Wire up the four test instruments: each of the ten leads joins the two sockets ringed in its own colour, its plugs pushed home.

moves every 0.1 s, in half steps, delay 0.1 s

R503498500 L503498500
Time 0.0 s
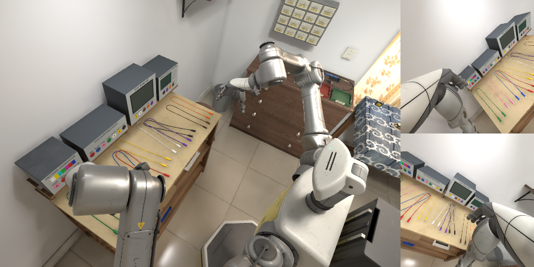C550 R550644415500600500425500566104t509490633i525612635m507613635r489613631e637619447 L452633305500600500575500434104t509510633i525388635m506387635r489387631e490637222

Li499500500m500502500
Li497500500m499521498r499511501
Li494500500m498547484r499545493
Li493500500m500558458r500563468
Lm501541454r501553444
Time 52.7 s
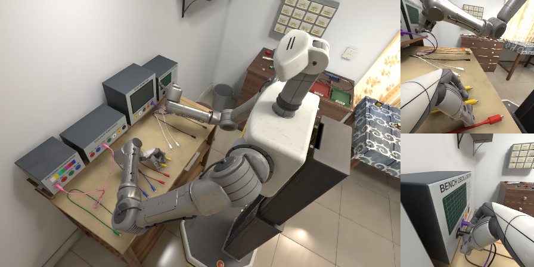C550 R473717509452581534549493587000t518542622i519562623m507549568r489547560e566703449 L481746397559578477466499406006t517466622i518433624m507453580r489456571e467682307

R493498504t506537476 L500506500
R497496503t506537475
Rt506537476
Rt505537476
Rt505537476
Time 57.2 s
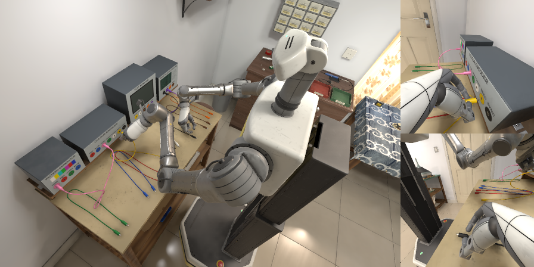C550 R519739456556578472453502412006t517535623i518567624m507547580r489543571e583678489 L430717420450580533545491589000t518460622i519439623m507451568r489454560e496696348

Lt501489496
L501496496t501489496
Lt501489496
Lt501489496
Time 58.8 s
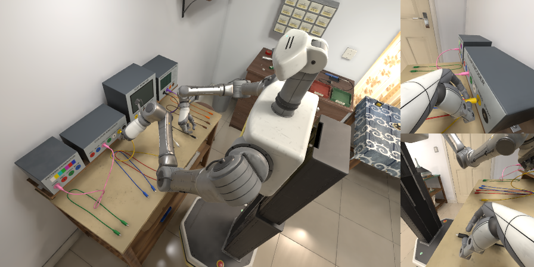C550 R519739456556578472453502412006t517535623i518567624m507547580r489543571e583678489 L427717421450580533545491589000t518460622i519439623m507451568r489454560e495695349

R503502491 L497500500t504469482i506529479m500501502r500500502
R502508486 L494500500t505463477i507533473m500500501r500500501
R504516482 L493498502t505463476i507533473
R504524479 L490498502t505462476m500500499r500500499
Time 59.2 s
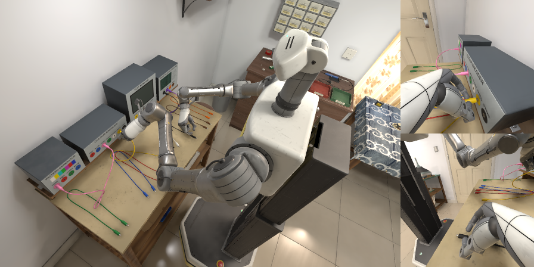C550 R519741454556578472453502412006t517535623i518567624m507547580r489543571e583679488 L427717422450580533545491589000t518460622i519439623m507451569r489454561e495695350

R504526482 L489498503t505463476m500500499
R503522489500498500500 L486500503t505463477
R501516496 L485498505t505463477
R500510497 L487498502t505463476
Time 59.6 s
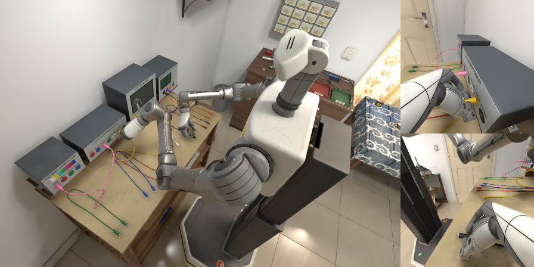C550 R520746451557577472454502411006t517535623i518567624m507547580r489543571e583682486 L426717422450580533545491589000t518459622i519439623m507452568r489454561e495694351

L493498499t505463477
L496498499t505463477
R499500499 Lt505463477
Lt505463477i508534473
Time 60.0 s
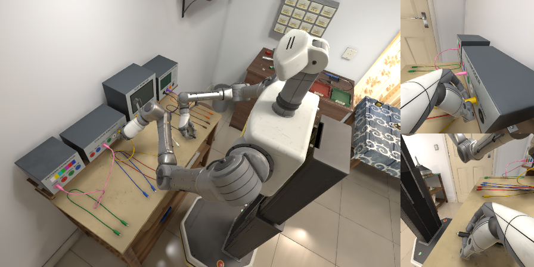C550 R520747451557578472454502411006t517535623i518567624m507547580r489543571e582682486 L426717422450580533545491589000t518459622i519439623m507452568r489454561e495694351

R500498497 Lt505463477
Lt505463477
Rt501504500i501497500 Lt502478489i504522487
R503500497t501506500i501495500 L497498497t500498499i500503499
Lt500501500i500499500
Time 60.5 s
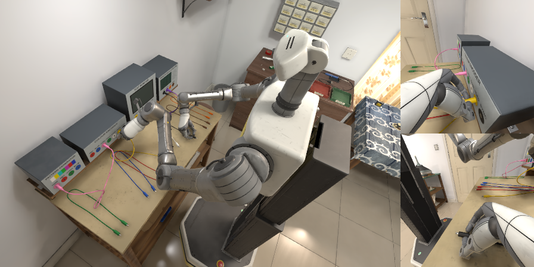C550 R520747451557578472454502411002t518538623i519564624m507547580r489543571e583682486 L426717422450580533545491589000t518460622i520439623m507452568r489454561e495694350

R503500497t501506500i500495500
Rt500503499i500498499 Lt500500499i500499500
Rt501507497i501493496m500500498r500500498 Lt500501500i500499500
R501496496t501511495i502489494m500500496r500500497 L503494497t499503500i499497500
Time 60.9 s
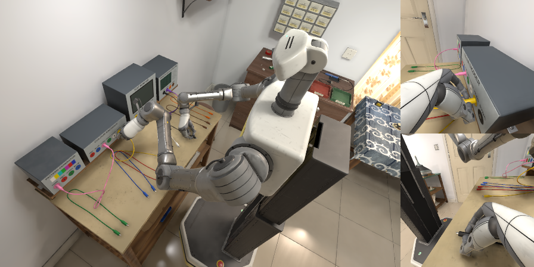C550 R520747451557578472454502411000t518540623i519563624m507547579r489543571e583682486 L425717422450580533545491589002t518462622i519437623m507452568r489454561e495694351

R500486497t501511495i502489494r500500497 L506488494
R493466496501512501500t501512496i502489495m500500497r500500497 L515474484501504501500m500500501r500501501
R479438493506534500500t501512495m500500497r500500497 L529454467501514499500i500499500m500501506r500502505e496516458
R466422489510556498500t501512495m500500497r500500497 L537448447503528497500t500501500r500503507e494526428
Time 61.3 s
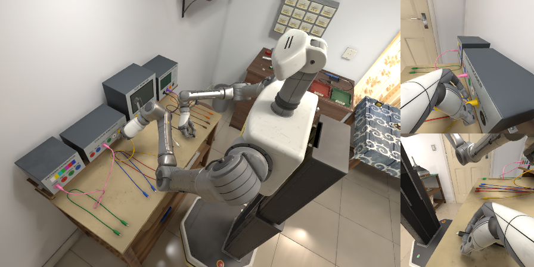C550 R519743451555578469448502414000t518541622i519562623m507547575r489543567e584681487 L427714421450580535547491588005t517465622i518434623m507452569r489454561e495695349

R452422484515572495500t501512495m500500497r500500497 L536462427503542494500m500500506r500502507e495534395
R442432480520580494500t501512495m500500497r500501497 L530480410504554490500m499500506r500501505e495536366
R439444477520582491500t501512495m500500497r500501497 L523490398505566486500m500500502r500500504e492526340
R439454477517582488500t501512495m500500497r500501497e522518485 L516498391505576480500m500500502e489508323
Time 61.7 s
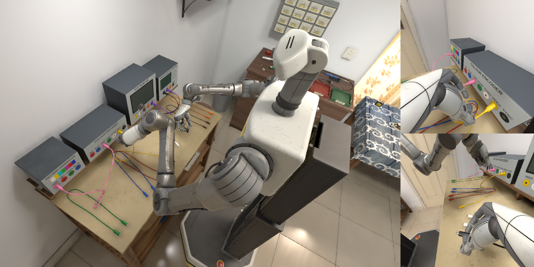C550 R506727447536581454411516458000t518541622i519562623m507547571r489544563e597677491 L436707403473581552576484563006t517465622i519433623m507453577r489457570e494703320

R440462476512582487500t501512495m500501497r500501498 L510504391502584477500m500500502e482484317
R440466476510584487500t501512495 L506508392499588477500e472458321
R439470475507588487500t501512495r500502499 L500510395495592479500m500500502
R437472473505590489500t501512495 L498512398495592482500m500500502
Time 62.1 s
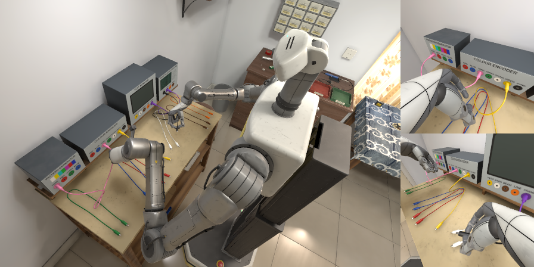C550 R492720442513582445405527517000t518541622i519562623m507548568r489546561e596686484 L439709382521582553595471508006t517465622i519433623m507453579r489457571e489696283

R436476472503592491500t501512495 L496514402495592487500
R434480470500594497500t501512495 L496516402498592493500
R436482469500596503500t501512495 L494516405501590499500
R436484466502596507500t501512495 L494518408507588501500e475428445
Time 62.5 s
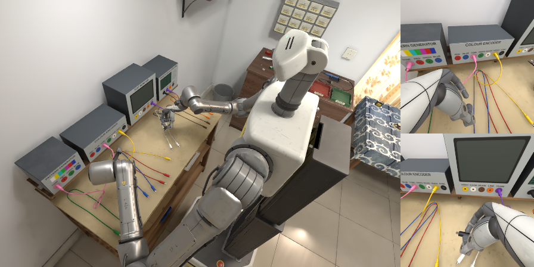C550 R477715436479582447437530572000t518541622i519562623m507548568r489547560e585700464 L440713361552581525579465449006t517465622i519433623m507453580r489457571e482677260

R433488463504596510500t501512495 L494520411513584504500e482448466
R427490461509596511500t501512495e397520385 L494524411518582504500e485464481
R424492461512594511500t501512495e384498395 L491528411521580501500e483478498
R423494462513588510500t501512495e380484391 L491532411524580498500
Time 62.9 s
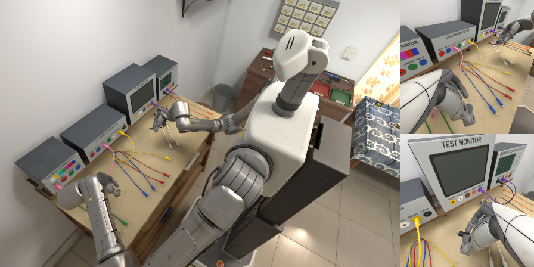C550 R461713430446581477495524597000t518541622i519562623m507548568r489547560e565705440 L439718341558581501536476410006t517465622i519433623m507453580r489457571e479668255

R423498465513578507500t501512495e379468404 L491536408525582494500
R426502471510568504500t501512495e380448438 L491542405524580490500
R426506479507558504500t501512495e383432457 L491550405521578487500
R430508492504544501500t501512495e399432473 L492558415515572487500e449496568
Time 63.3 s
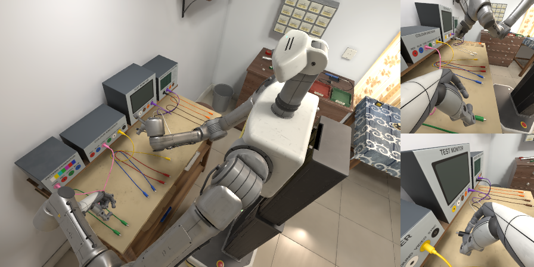C550 R444714426440579513542518589000t518541622i519562623m507548568r489547560e540696425 L437727320558579482480493402006t517465622i519433623m507453580r489457571e473668262

R441510504501522501500t501512495e425442495 L496566432508558491500e449490568
R456510511t501512495e454460511 L497558453503540494500e459492558
R478504509t501512495e472474515 L499534477499520499500e475498540
R493500504t501512495e485486510 L501514493
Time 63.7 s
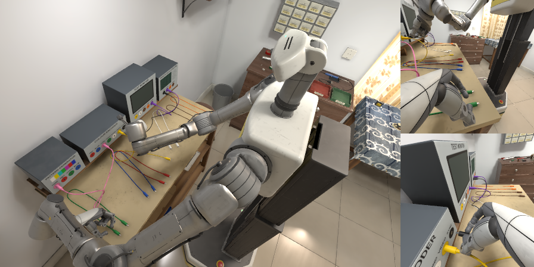C550 R434716427441579520551517584000t518541622i519562623m507548568r489547560e530687426 L436739309555578469452499413006t517465622i519433623m507453580r489457571e465667271

Rt501512495 L501504499499502501500
Rt501512495 L503500500
Rt501512495
Rt501512495
Rt500512495
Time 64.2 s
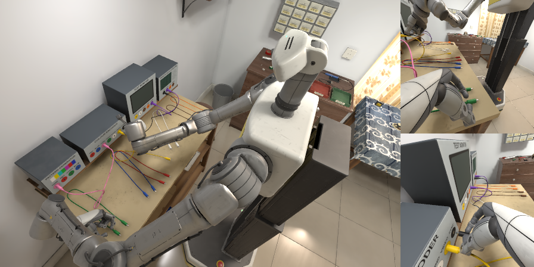C550 R433716427441579519551518584000t518541622i519562623m507548568r489547560e529687426 L435740309554578468451499413006t517465622i519433623m507453580r489457571e465667272

Rt500512495
R506498503t500512495 L506498503
Rt500512495
Rt500512495
R503498503t500512495
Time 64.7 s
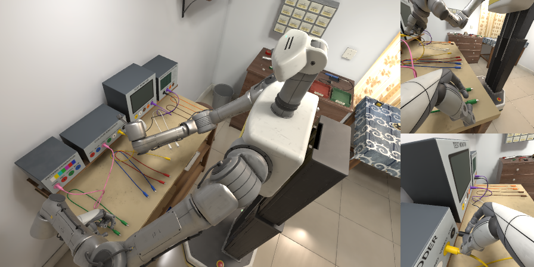C550 R434716428441579519551518584000t518541622i519562623m507548568r489547560e530687427 L436740310554578468451499413006t517465622i519433623m507453580r489457571e465667272

Rt500512495
Rt500512495
R499498501499498499500t500512495
R494498503497496494500t500512495e485486510
R492498506t500512495
R493498507t500512495e485482513
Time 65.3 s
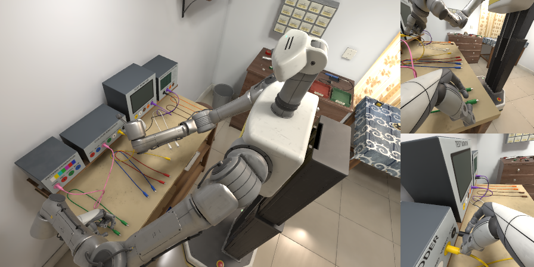C550 R433716428443580517550517585000t518541622i519562623m507548568r489547560e528686428 L436740309554578468451499413006t517465622i519433623m507453580r489457571e465667272

R496498504t500512495e488482513
R497496503t500512495e489484512
R499498504t500512495e492490506
Rt500512495
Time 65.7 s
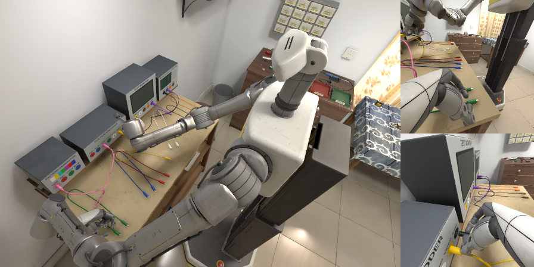C550 R431716429443580517550517585000t518541622i519562623m507548568r489547560e526683431 L436740310554578468451499413006t517465622i519433623m507453580r489457571e465667272

Rt500512495
Rt500512495
Rt500514494i502487494
Rt502525487i505477486m500500502r500499501 L506500503
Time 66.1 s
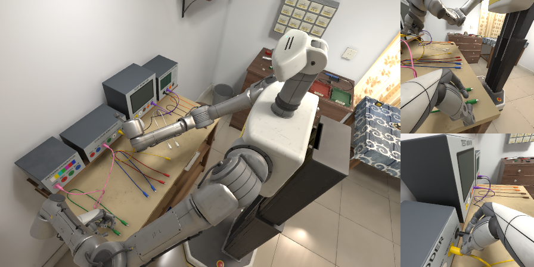C550 R431717429443580517550517585000t518541622i519562623m507548568r489547560e526683431 L436740309554578468451499413006t517465622i519433623m507453580r489457571e465667272

R497498503t505537477i508468474e492490506 L510504504
R496498504t505538475i508466472m500500501e489488506 L516512507500498500500
R494498506t505539475m500500499e489488503 L520518508
R493498507t505538475r499501499e490488502 L520522508499498501500
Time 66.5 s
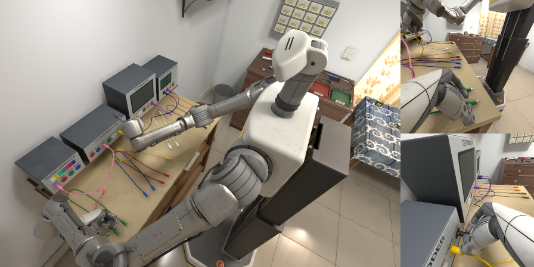C550 R430717429443580517549517585000t518542622i519563623m507548569r489546561e525682432 L438742311555578469451499413006t517465622i519433623m507453580r489457571e467669272

R492498509t505537475e487486505 L514524505
R490500510t505537475i509464471e487486505 L509518503500498500500
R490500510t504537475e490488502 L504512501
R495498509500500500500t505537475i509464471e493492499 L501506501
